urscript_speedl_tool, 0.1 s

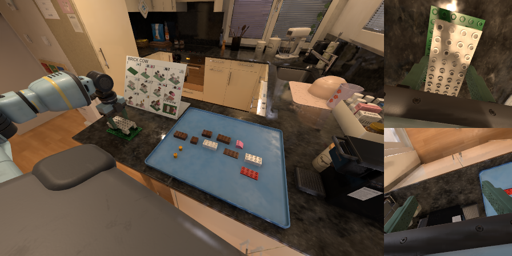R 353 219 -39, 0 100 0, -87 0 50, 110. L -361 416 494, 0 100 0, 42 0 91, 63. Base. Head 30 43. Camera 1387, 0 68 73, 100 0 0

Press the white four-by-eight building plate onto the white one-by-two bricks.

speedl(in_tool([0.000, 0.000, 0.000, 0.00, 0.00, 0.00]), a=5) # right
rq_move(0) # right
speedl(in_tool([-0.004, -0.008, 0.051, 0.00, 0.00, 0.00]), a=5) # left
rq_move(133) # left
set_base([0.000, 0.000, 0.00])
set_head([0.00, 0.00])
